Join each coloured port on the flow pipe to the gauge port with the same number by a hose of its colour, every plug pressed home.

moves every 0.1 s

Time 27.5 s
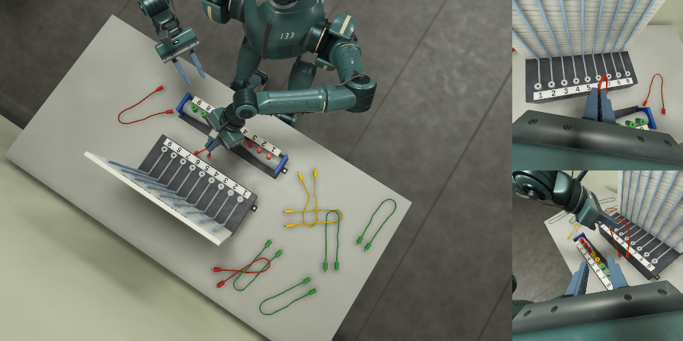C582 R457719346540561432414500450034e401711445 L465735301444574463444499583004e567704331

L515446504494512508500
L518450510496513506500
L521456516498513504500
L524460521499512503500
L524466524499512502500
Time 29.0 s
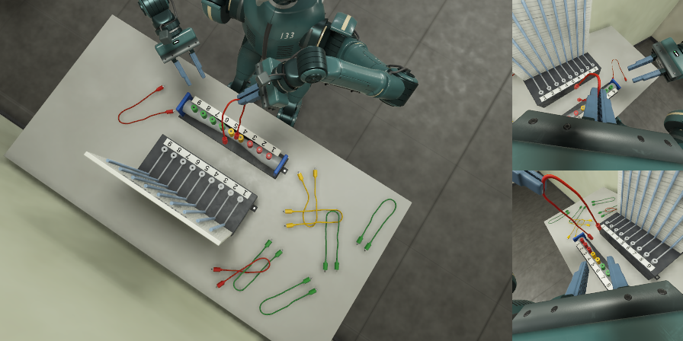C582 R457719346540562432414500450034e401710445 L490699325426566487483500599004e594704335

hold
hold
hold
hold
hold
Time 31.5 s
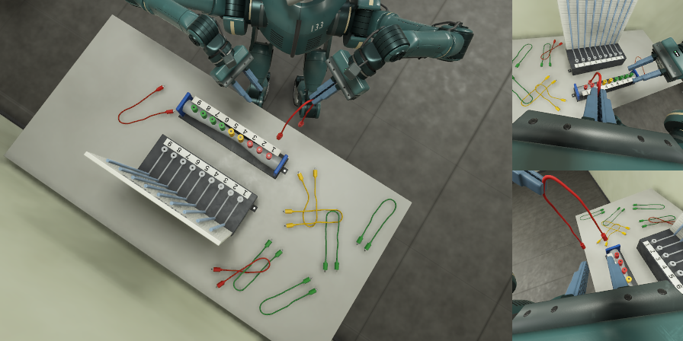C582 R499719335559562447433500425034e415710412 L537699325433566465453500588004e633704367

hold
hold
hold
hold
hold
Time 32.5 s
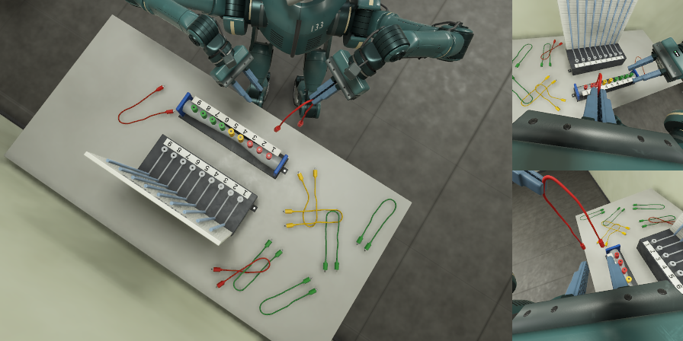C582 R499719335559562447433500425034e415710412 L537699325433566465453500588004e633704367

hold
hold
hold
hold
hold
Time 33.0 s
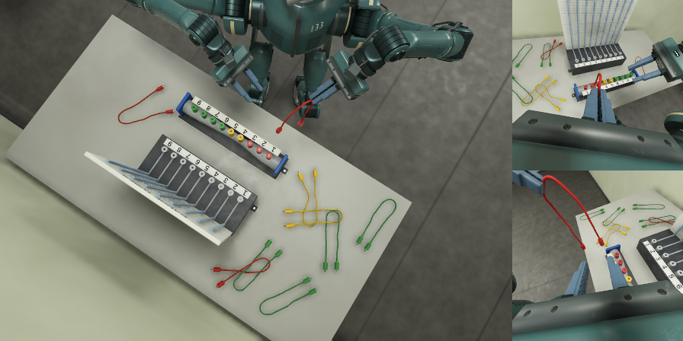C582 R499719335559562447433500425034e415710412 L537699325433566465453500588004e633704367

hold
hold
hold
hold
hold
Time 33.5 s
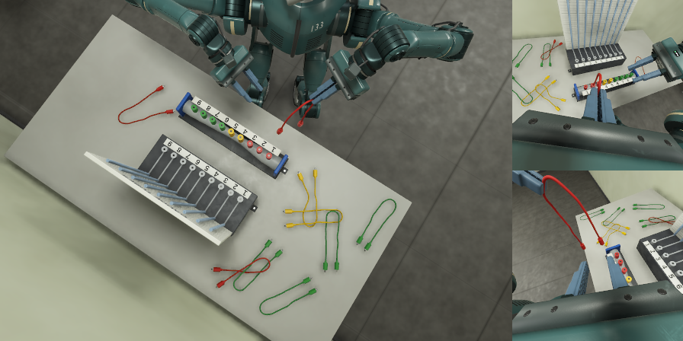C582 R499719335559562447433500425034e415710412 L537699325433566465453500588004e633704367

hold
hold
hold
R503503499
R508507498500499500514
R515512496500497501500
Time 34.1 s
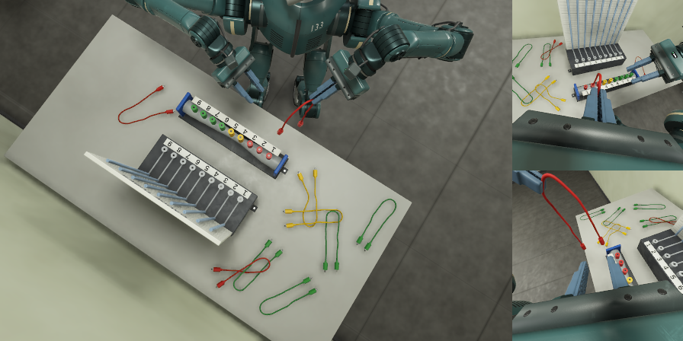C582 R501720335559561448434500425039e416710411 L537699325433566465453500588004e633704367

R520517495501496501500
R526522493501496501500
R529524492501496501500
R530525492500495502500
R530525493500495501500e517491479
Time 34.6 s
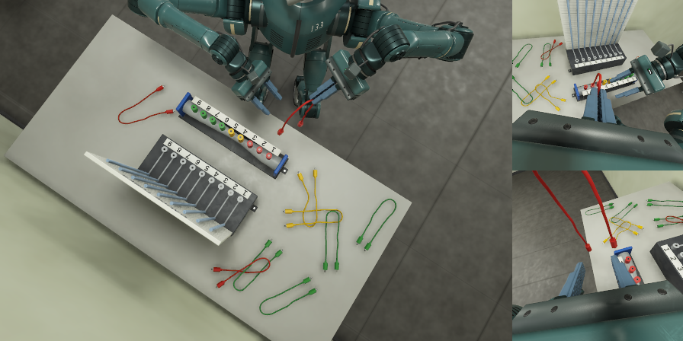C582 R514732331561564453440499420048e422707401 L537699325433566465453500588004e633704367

R529525493501495501500e519492479
R529524493501495501500
R526522493500496501500
R523519494500496501500
R516513495
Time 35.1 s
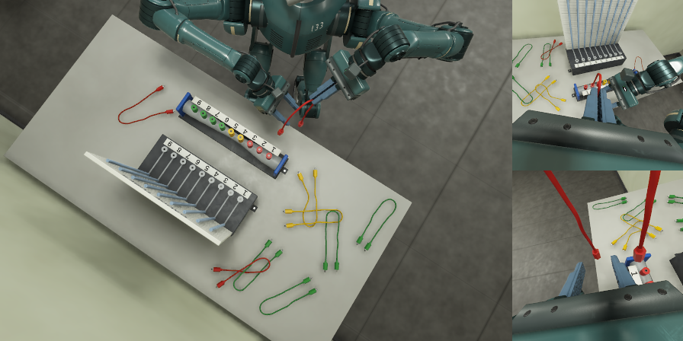C582 R529744327563566460447499415048e432704390 L537699325433566465453500588004e633704367

R509508497500499500500
R504504499500499500500
hold
hold
R500499501500500500486
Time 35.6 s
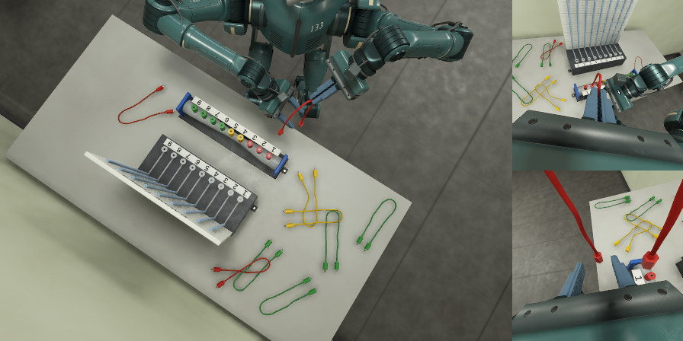C582 R532747326564566461449499414048e434704387 L537699325433566465453500588004e633704367

hold
R500500500
hold
hold
hold
R502502498
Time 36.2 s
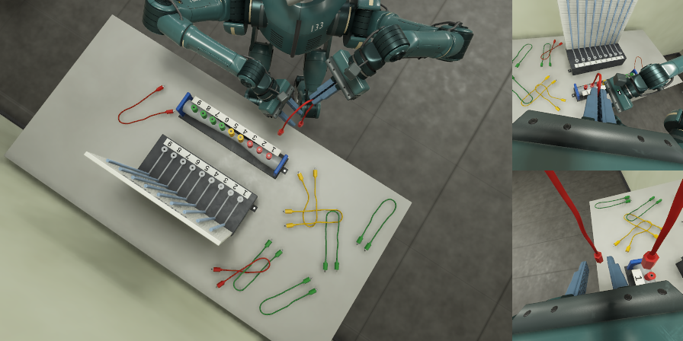C582 R532747326564566461449499414034e434704387 L537699325433566465453500588004e633704367

R505504495
R509507493500500501500
R510509492
R508508494
R505505496
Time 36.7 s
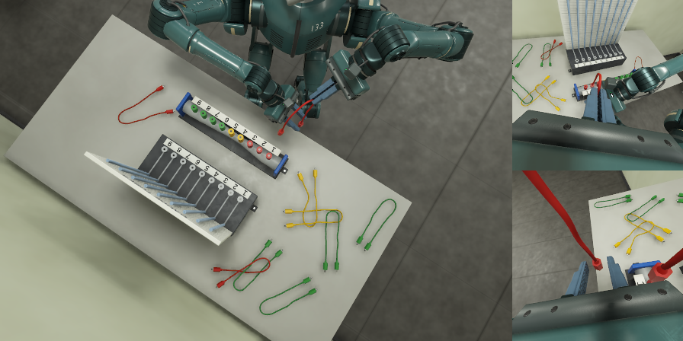C582 R536750323563567461449498414034e438703383 L537699325433566465453500588004e633704367

R503502498
hold
hold
R500500500500500500466
hold
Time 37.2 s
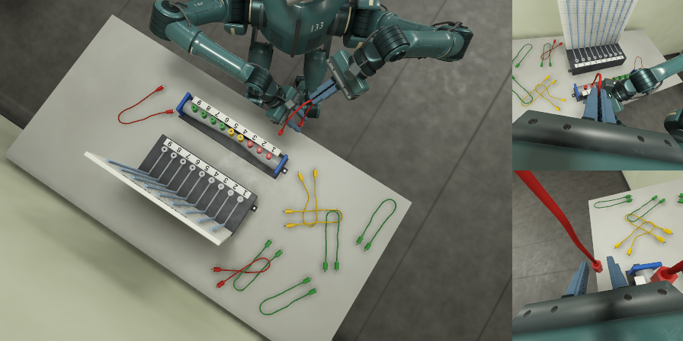C582 R537751322563566461449498414029e439703383 L537699325433566465453500588004e633704367

hold
hold
hold
hold
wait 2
R498498500 L501500500499501502500
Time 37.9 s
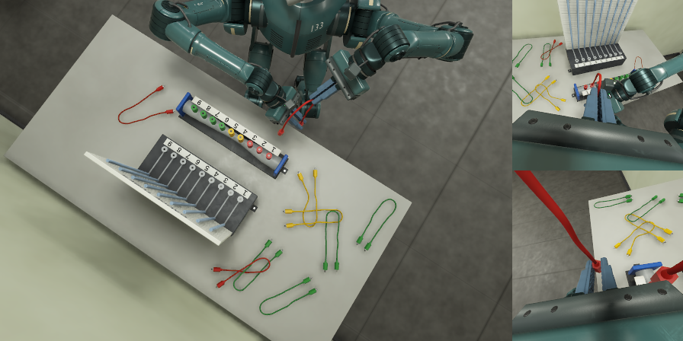C582 R537751322563567461449498414013e439703383 L537699325433565465453500589004e633704367

R495496501500501499500 L503499500499502504500
R492492501 L506498499498503507500
R489487501499501499500 L508498499497504510500
R485478501499502499500 L509496499495506514500
R482471503500502499500 L510494499495507516500
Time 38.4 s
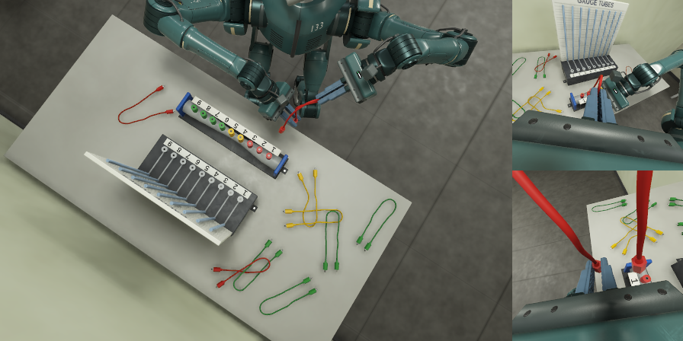C582 R530743323564565458446498416013e434704386 L541698325419549467461497592004e640712367

R480464503500502499500e488498516 L509492499495507516500
R480459502500502500500 L508490498495507516500
R481454503500502499500 L506488499495507516500
R483454502 L504487499495507515500
R485453502500501499500 L501486499495506513500
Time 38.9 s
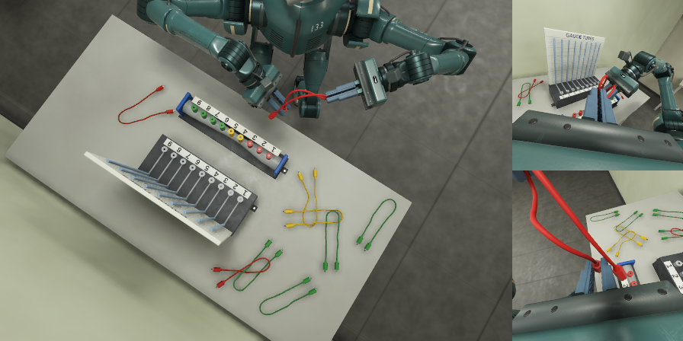C582 R520719325564564457444499417013e429703394 L544691324405521476474496597004e648725367

R487452502500502500500e504490509 L499486499496505512500
R488452502500502500500e508487508 L497486500496505511500
R489452502e510488505 L495486500496505511500
R490451501499501499500e512488502 L491487500497504509500
R492451501e516487500 L489489500498503508500
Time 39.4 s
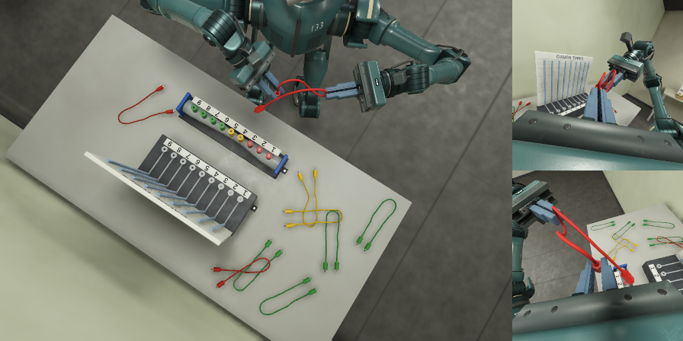C582 R514692326563563455442500419013e434697397 L541684324401501483483499599004e647730363

R494452501500501499500e520485499 L489491501498502506500
R497455500 L489493501499502505500
R500461500 L489494502499502503500
R503468500499501500500 L490497501499501502500
R505476499 L493499501
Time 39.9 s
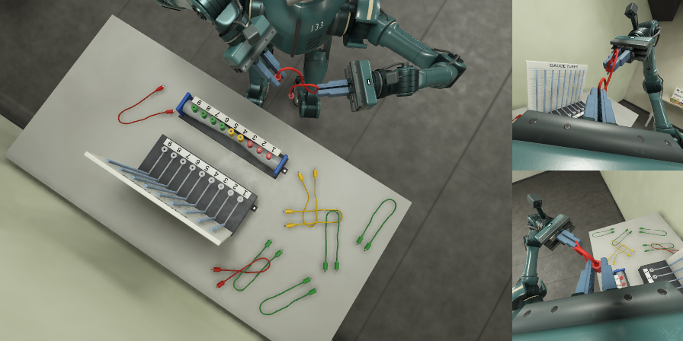C582 R513671327563563454441500419013e446689395 L536681324401493486486500599004e644730360

R505484499500501499500 L496500501
R504491499 L498500500500500500500
R503495500
hold
R500499500
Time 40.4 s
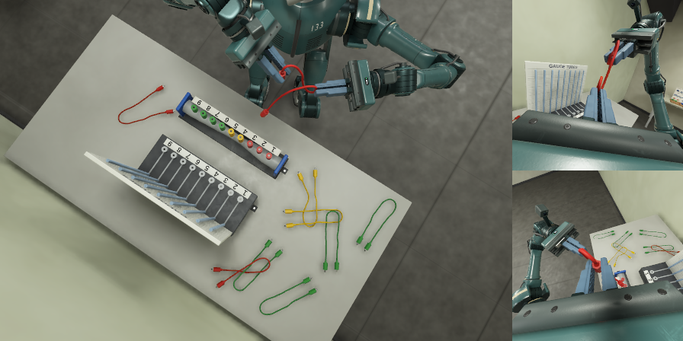C582 R515668326563562454441500420013e451688394 L535681325401493486486500599004e643730359

hold
hold
hold
hold
hold
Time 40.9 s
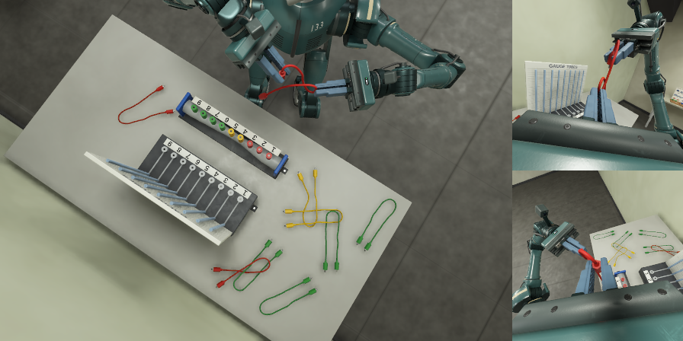C582 R515667326563562454441500420013e451688394 L535681325401493486486500599004e643730359

hold
hold
L500500500500500500540
L500500500500500500540
L500500500500500500537
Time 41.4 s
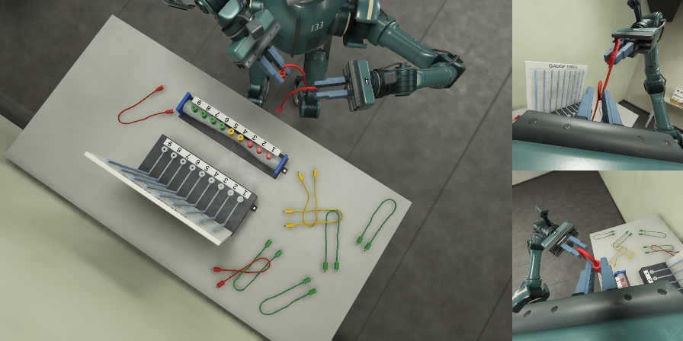C582 R515667326563562454441500420013e451688394 L535681325401493486486500599022e643730359

hold
hold
hold
hold
hold
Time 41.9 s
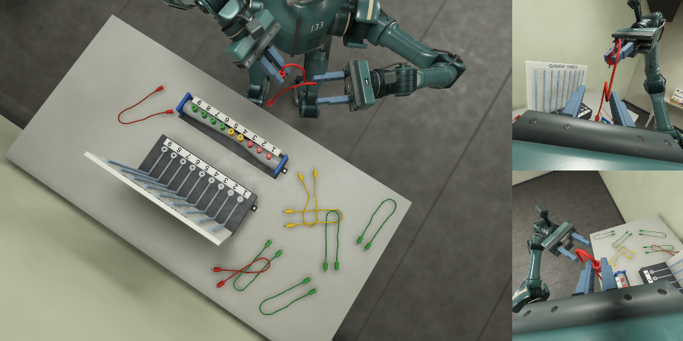C582 R515667326563562454441500420013e451688394 L535681325401493486486500599045e643730359

hold
hold
L501500500
L503500501
L506500501
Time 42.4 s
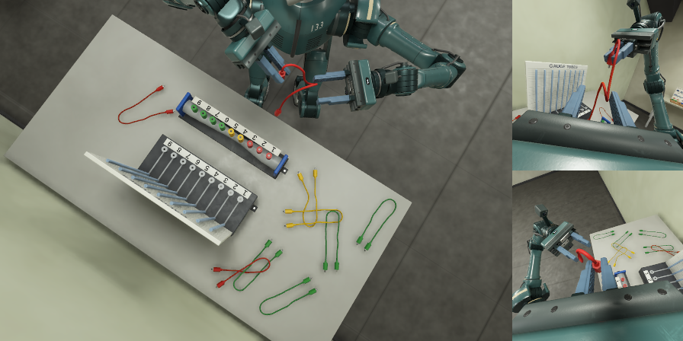C582 R515667326563562454441500420013e451688394 L536681325401493486486500599045e644730359

L512500502
L517502502500500499500
L519507503501499497500
L517515504502498493500
L512525504503496488500
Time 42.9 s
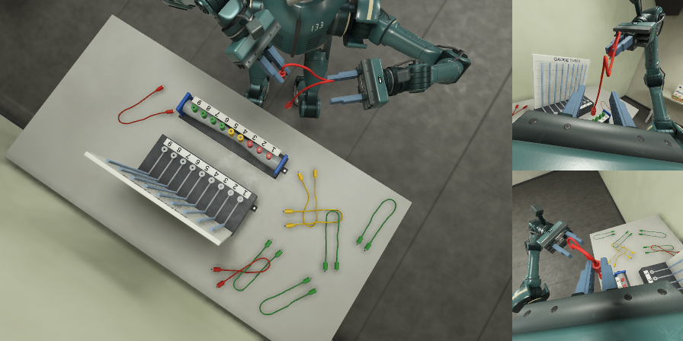C582 R515667326563562454441500420013e451688394 L545686326401500484484499599045e649732364

L506534503504494483500e510491516
L501542503506493480500e506487514
L498545503507493478500
L498546502506493478500
L499546503506492478500
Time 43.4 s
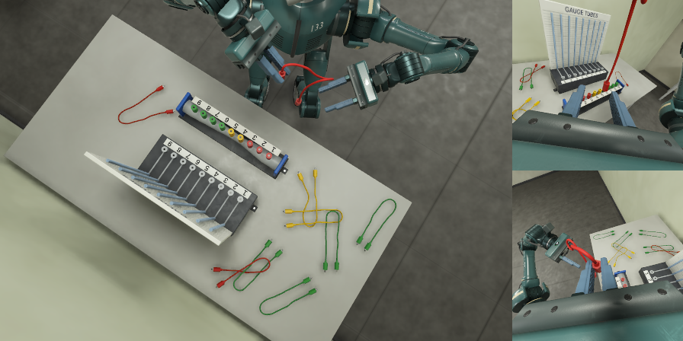C582 R515667326563562454441500420013e451688394 L545709328412539473470498595045e652727370

L500542503506492480500
L500535503505494482500
L500525502503496487500
L500515502502497492500
L500507501501499496500
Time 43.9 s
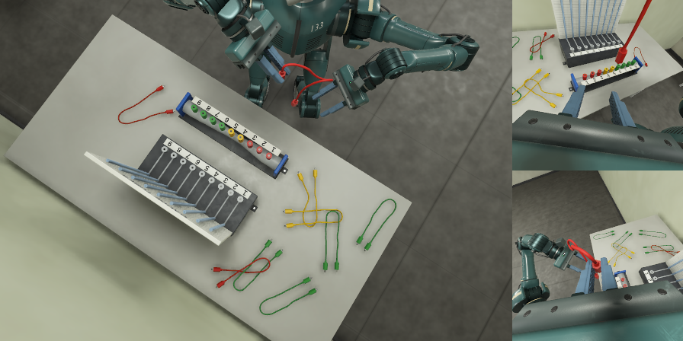C582 R515667326563562454441500420013e451688394 L545723329427561469461500592045e649722369

L500502500
hold
hold
hold
hold
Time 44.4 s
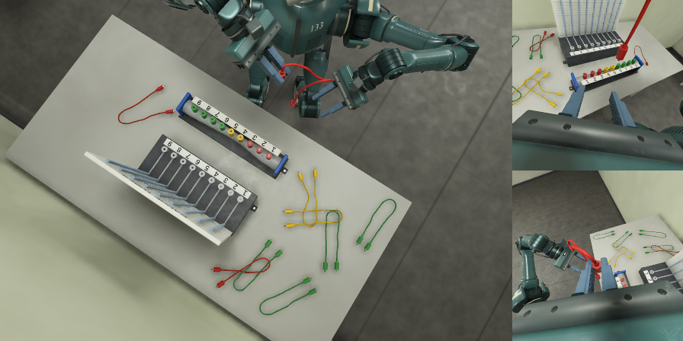C582 R515667326563562454441500420013e451688394 L545724329427562469461500592045e649722369

hold
hold
hold
hold
hold
hold
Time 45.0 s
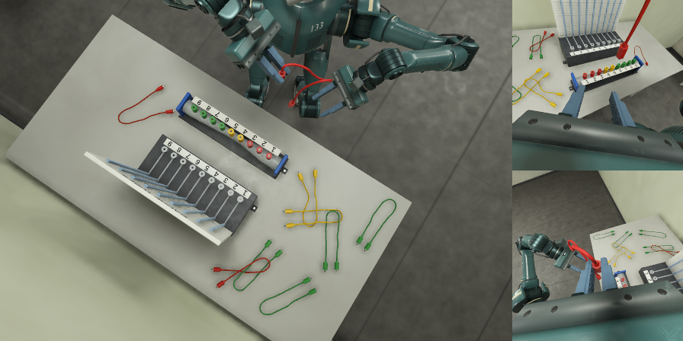C582 R515667326563562454441500420013e451688394 L545724329427561469461500592045e649722369

hold
R501501500500501500500
R502502500500502500500
R503504500500504500500
R504507501500506500500
R506510501500509500500
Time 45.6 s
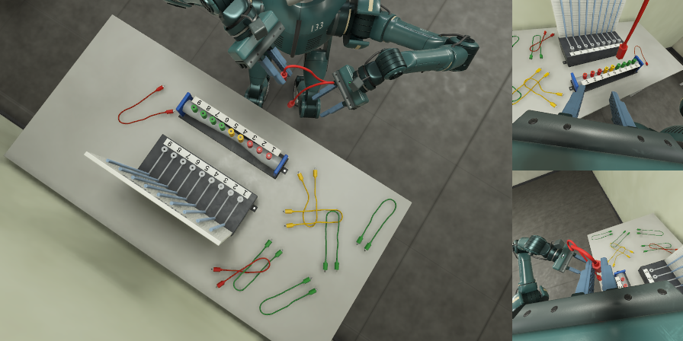C582 R516669326560562450436500423013e450687396 L545724329427561469461500592045e649722369

R507512501500510500500
R509515502500512500500
R509516502500514500500
R510516502500514500500e500495510
R510517502500514500500e501497505
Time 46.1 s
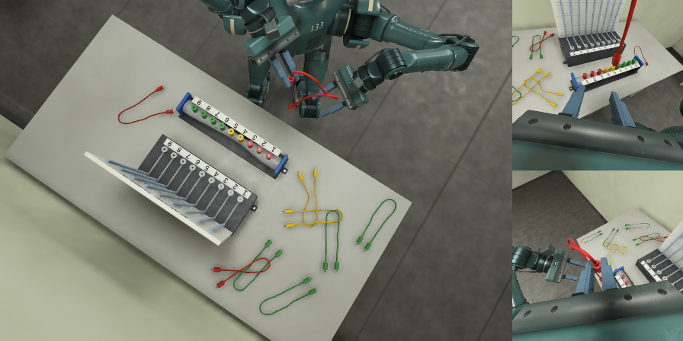C582 R521677327547562437419500441013e449685402 L545724329427561469461500592045e649722369

R509515502500513500500e503498502
R508513502500511500500e504498501
R506510502500509500500e504498500
R505508502500507500500e504499499
R503506501500504500500e503500498
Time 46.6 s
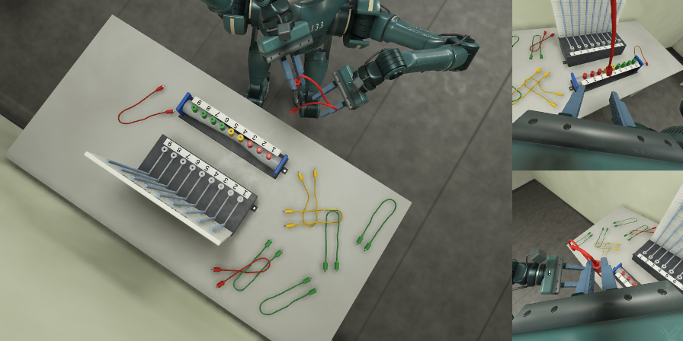C582 R525684328533562429409500458013e450684403 L545724329427561469461500592045e649722369

R502504500500503500500e501501497
hold
hold
hold
hold
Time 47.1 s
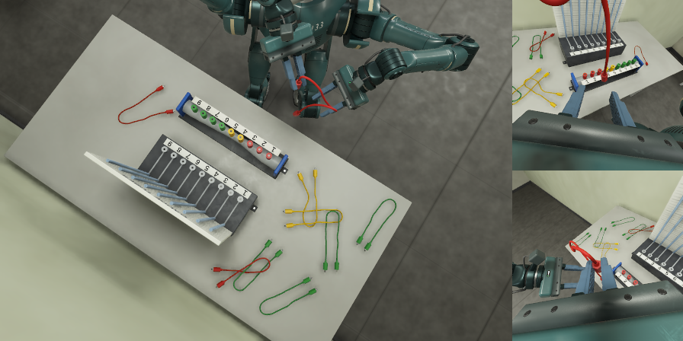C582 R525685328531562428408500460013e451684402 L545724329427561469461500592045e649722369

hold
hold
hold
hold
hold
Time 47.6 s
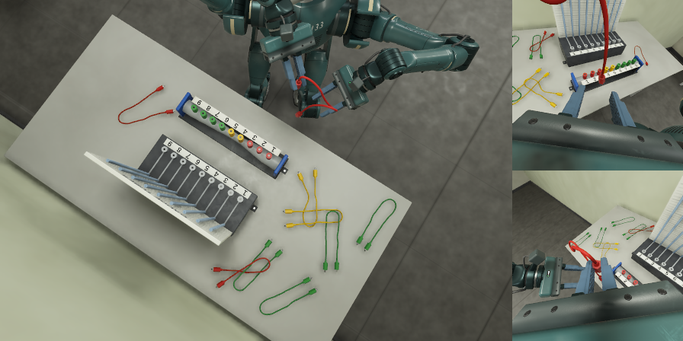C582 R525685328531562428408500460013e451684402 L545724329427561469461500592045e649722369

hold
hold
hold
hold
hold
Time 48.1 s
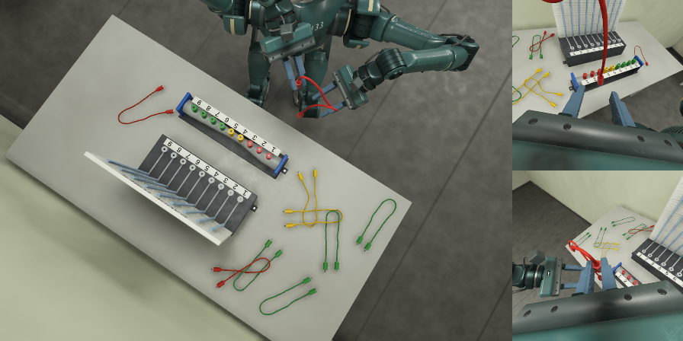C582 R525685328531562428408500460013e451684402 L545724329427561469461500592045e649722369

hold
hold
hold
L497502499502501502500
L493504497504503504503
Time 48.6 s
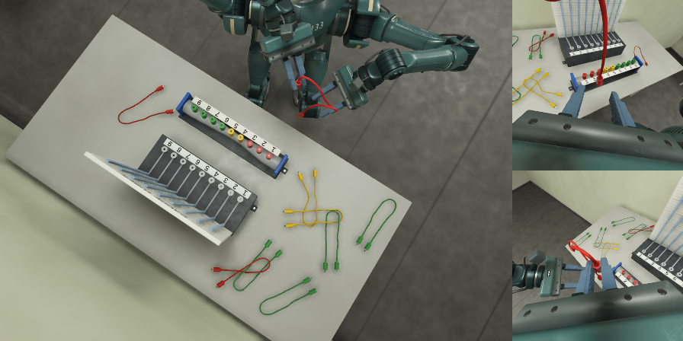C582 R525685328531562428408500460013e451684402 L544724329426561470462499592045e649722369

L488507495506505506500e497505493
L486508494507506508500
L488507495506506507500
L492505496504504505500
L495502499502502503500
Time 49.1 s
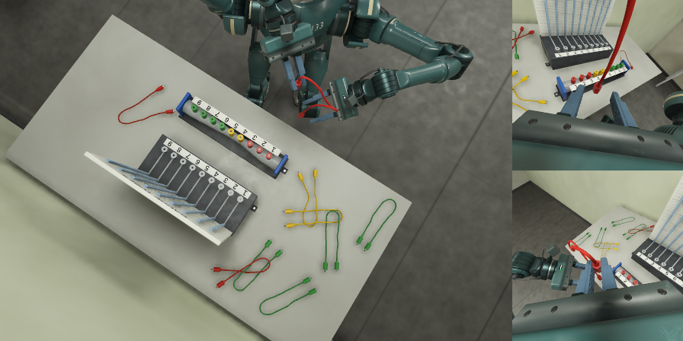C582 R525685328531562428408500460013e451684402 L538727326418555484472485595048e647726364

hold
L500500500
L501500500500500500486
hold
L500500500
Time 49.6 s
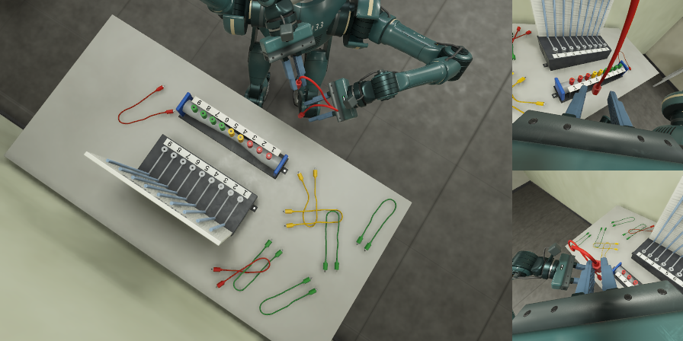C582 R525685328531562428408500460013e451684402 L538727326417554485473484595034e647727364

hold
hold
hold
L497503499500500499500
L494506498500500498500
L490508497
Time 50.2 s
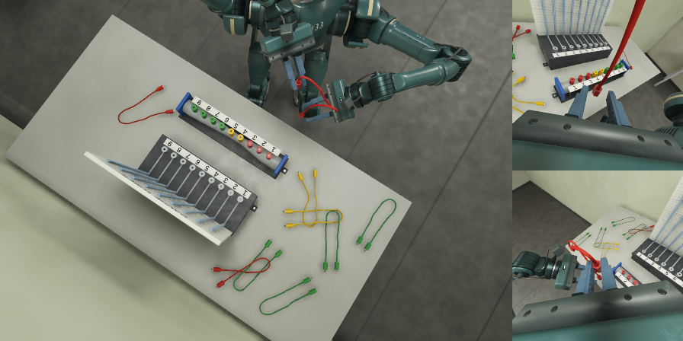C582 R525685328531562428408500460013e451684402 L536729325418555485472485595034e645726363

L488509498500501499500
L490508498
L493505498
hold
hold
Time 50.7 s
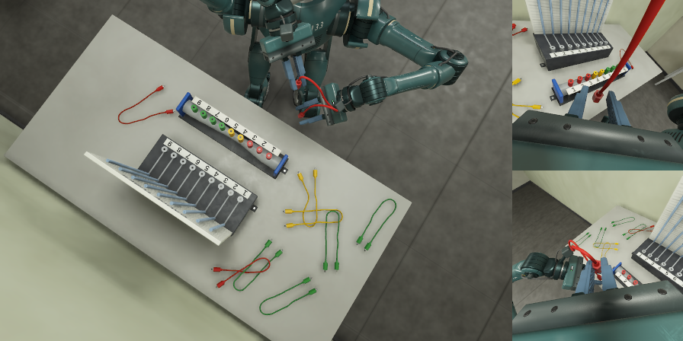C582 R525685328531562428408500460013e451684402 L532732325418556486473485595034e643726360

L500500500500500500466
hold
hold
hold
hold
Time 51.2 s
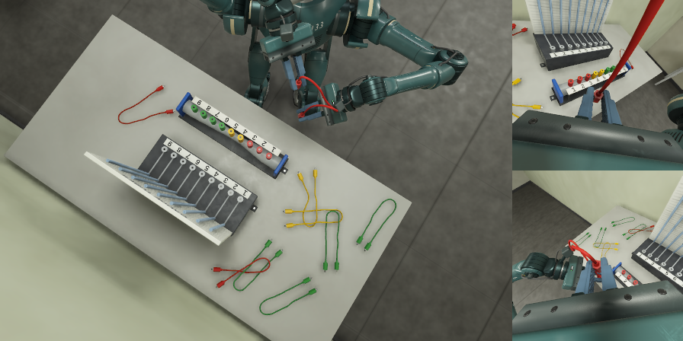C582 R525685328531562428408500460013e451684402 L532732324418556486473485595015e643726360

hold
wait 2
R497503498500499500500 L500501500499499499500
R493507494500498500500e490508491 L499503499499498499500
R486513488500496500500e482515484 L497506497499498499500
R480519482500494500500 L495508495499497499500
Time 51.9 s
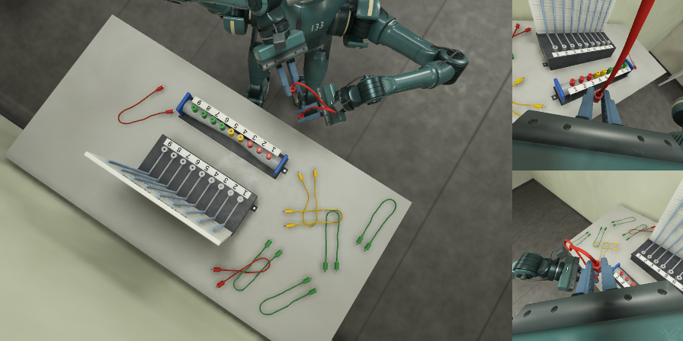C582 R521689324534562429410500456013e446688398 L532734324419557483470486594015e642725360

R472525476500492500500 L494511495499496499500
R467529472500491500500 L493514494499495498500
R464532469500490500500 L492515493498494498500
R464533468500490500500 L493515493498494498500
R464533469500490500500 L493515493498494498500
